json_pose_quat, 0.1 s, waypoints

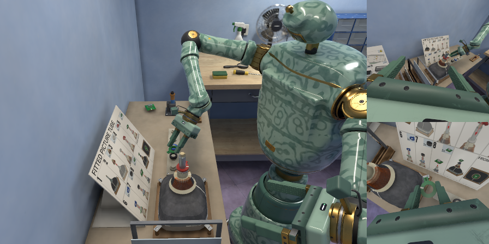R 523 -127 953, 60 15 -79, 26 -96 2, 38. L 533 393 1210, 49 -81 -31, -87 -50 -7, 110. Base. Camera 798 645 1620, -32 -77 -56, -92 38 -1
{"right": {"position": [0.523, -0.127, 0.953], "rotation": [0.036, -0.936, -0.128, -0.325], "gripper": 0.038}, "left": {"position": [0.533, 0.393, 1.210], "rotation": [0.269, 0.688, -0.424, 0.524], "gripper": 0.110}, "base": [0.000, 0.000, 0.000]}

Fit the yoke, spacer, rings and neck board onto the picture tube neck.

{"right": {"position": [0.528, -0.107, 0.987], "rotation": [0.071, -0.917, -0.234, -0.316], "gripper": 0.028}, "left": {"rotation": [0.265, 0.689, -0.423, 0.526]}}
